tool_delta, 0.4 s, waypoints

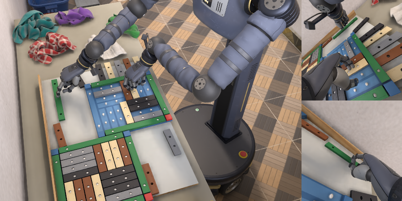R -340 1039 1008, -11 99 -4, -95 -11 -31, 0, tips 33 78 94, 29 106 123, 5 40 64, -10 37 59, -22 38 55. L -63 1028 1035, 9 99 5, 94 -10 33, 33, tips 15 -21 124, 23 -69 124, 6 -69 124, -10 -41 64, -22 -39 58. Base. Camera 1810, 0 74 68, 100 0 0

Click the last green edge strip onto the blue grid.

R514525485513500500500t500500500i500503499m500499500r500500501l500500500 L498505508498499500504t500500500i502494502m501495502r500500503l501500500 B500500499
